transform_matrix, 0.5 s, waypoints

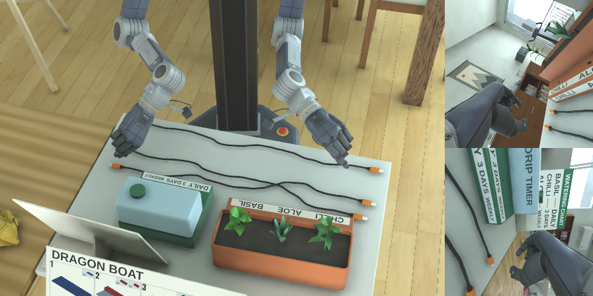R 538 -296 848, 0 -72 -69, 100 -3 3, 13, tips 15 27 124, 16 65 125, 6 43 74, -10 40 66, -21 39 60. L 624 287 894, 34 57 -75, -82 -20 -53, 15, tips 15 -26 124, 15 -67 125, 6 -44 75, -10 -40 66, -21 -39 60. Base. Camera 1593 76 2045, -66 -6 -75, -4 100 -5
right matrix: 0.042 0.999 0.001 0.538 0.690 -0.029 -0.724 -0.296 -0.723 0.031 -0.690 0.848; gripper: 0.013; thumb: 0.015 0.027 0.124; index: 0.016 0.065 0.125; middle: 0.006 0.043 0.074; ring: -0.010 0.040 0.066; little: -0.021 0.039 0.060
left matrix: 0.458 -0.820 0.344 0.624 -0.796 -0.205 0.570 0.287 -0.397 -0.535 -0.746 0.894; gripper: 0.015; thumb: 0.015 -0.026 0.124; index: 0.015 -0.067 0.125; middle: 0.006 -0.044 0.075; ring: -0.010 -0.040 0.066; little: -0.021 -0.039 0.060
base: 0.000 0.000 0.000

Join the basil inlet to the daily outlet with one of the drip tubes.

right matrix: 0.030 0.999 0.021 0.538 0.689 -0.006 -0.725 -0.295 -0.724 0.036 -0.688 0.839; gripper: 0.012; thumb: 0.015 0.028 0.124; index: 0.015 0.066 0.125; middle: 0.006 0.043 0.075; little: -0.021 0.039 0.059
left matrix: 0.015 -0.873 0.487 0.656 -0.783 0.293 0.549 0.339 -0.622 -0.389 -0.679 0.841; gripper: 0.011; thumb: 0.015 -0.028 0.125; index: 0.015 -0.066 0.125; middle: 0.006 -0.044 0.074; ring: -0.010 -0.040 0.067
